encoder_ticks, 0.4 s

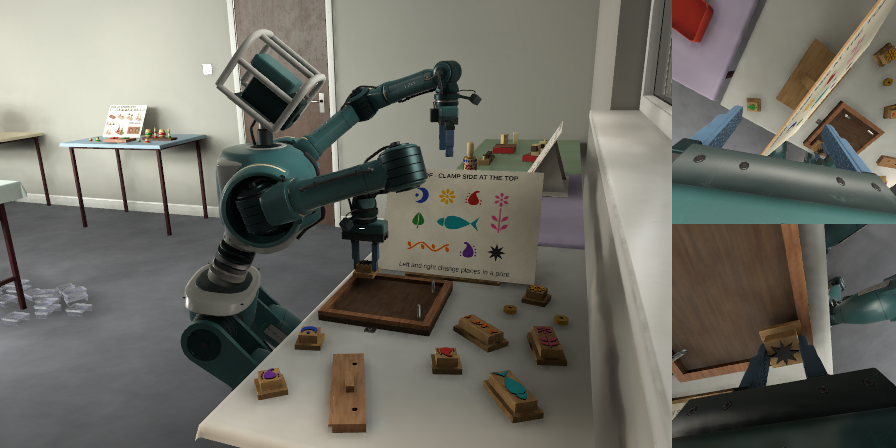R joints 107 13 -106 126 -83 71 39, 267 -9 64, 0 -1 -100, -94 34 0, 39. L joints 127 33 -104 72 -63 106 -140, 503 211 324, 0 0 -100, 0 -100 0, 110. Torso joints 259. Base. Camera 265 -1355 580, -5 96 -29, 100 4 -4
3270,2199,840,3486,1108,2853,2491,39,3488,2418,869,2868,1333,3251,451,110,259,0,0,2048

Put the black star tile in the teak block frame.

3262,2198,832,3477,1100,2849,2490,30,3488,2418,869,2868,1333,3251,451,110,259,0,0,2048
